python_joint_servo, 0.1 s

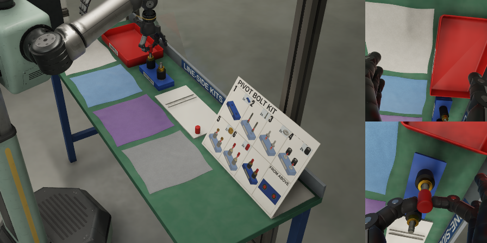R joints 103 -1 -121 57 -70 28 140, 642 -23 129, 0 0 -100, 99 16 0, 15, tips 0 -19 129, 23 78 145, 0 14 130, -23 79 145. L joints 121 36 -127 84 -76 27 -58, 597 303 220, -1 0 -100, 98 -20 -1, 126, tips 0 76 145, 23 -74 147, 0 -74 147, -23 -74 147. Torso joints 742. Base. Camera -494 -1448 1224, 52 56 -64, 73 -68 0
right.servo_j([1.804, -0.026, -2.107, 0.994, -1.225, 0.488, 2.452])
right.gripper.move(0.015)
right.move_thumb(0.000, -0.019, 0.129)
right.move_index(0.023, 0.078, 0.145)
right.move_middle(0.000, 0.014, 0.130)
right.move_ring(-0.023, 0.079, 0.145)
left.servo_j([2.119, 0.632, -2.214, 1.474, -1.320, 0.463, -1.015])
left.gripper.move(0.126)
left.move_thumb(0.000, 0.076, 0.145)
left.move_index(0.023, -0.074, 0.147)
left.move_middle(0.000, -0.074, 0.147)
left.move_ring(-0.023, -0.074, 0.147)
torso.move(0.742)
base.move(0.000, 0.000, 0.000)

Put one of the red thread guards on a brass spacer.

right.servo_j([1.801, -0.027, -2.107, 0.993, -1.223, 0.486, 2.452])
right.gripper.move(0.001)
right.move_thumb(0.000, -0.013, 0.126)
right.move_middle(0.000, 0.004, 0.125)
right.move_ring(-0.023, 0.080, 0.145)
